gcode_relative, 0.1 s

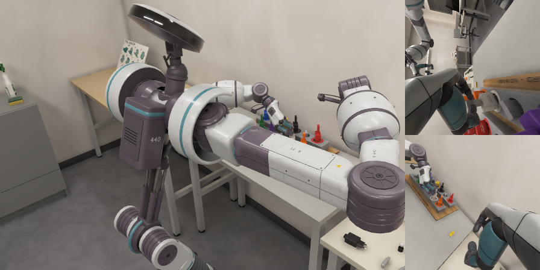R 534 -402 325, 0 -1 -100, 97 25 0, 15, tips 25 33 133, 26 83 135, 9 54 93. L 730 -38 127, 48 -59 -64, 76 65 -3, 5, tips 26 -39 133, 27 -73 136, 9 -55 81. Base. Camera -563 -899 1008, 56 67 -50, 73 -68 -9

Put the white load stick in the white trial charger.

T1 G91 G1 X0.0 Y0.0 Z0.0 A0.0 B0.0 C0.0 S14.9
T2 G91 G1 X0.0 Y-0.1 Z-0.5 A0.0 B0.0 C0.0 S1.6
T2 M100 (thumb) 0.1 2.6 0.8
T2 M100 (index) -0.3 -1.5 1.0
